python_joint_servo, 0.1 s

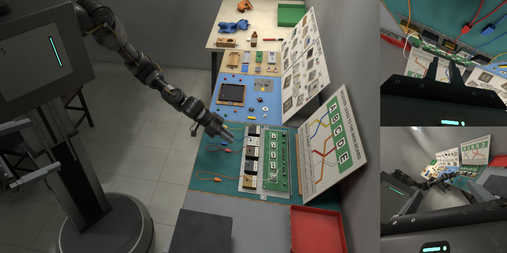R joints 58 45 -27 116 -64 30 -81, 464 -131 1360, -6 96 -26, 92 -5 -39, 110. L joints -13 31 -1 101 8 -47 -128, 480 513 910, 69 36 -63, -56 81 -16, 27. Torso joints 922. Base. Camera 989 -196 1779, -53 51 -68, 72 70 -5
right.servo_j([1.009, 0.789, -0.468, 2.024, -1.121, 0.532, -1.413])
right.gripper.move(0.110)
left.servo_j([-0.222, 0.534, -0.024, 1.770, 0.134, -0.812, -2.242])
left.gripper.move(0.027)
torso.move(0.922)
base.move(0.000, 0.000, 0.000)

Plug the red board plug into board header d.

right.servo_j([1.009, 0.789, -0.468, 2.023, -1.122, 0.533, -1.415])
left.servo_j([-0.272, 0.576, -0.113, 1.706, 0.223, -0.694, -2.395])
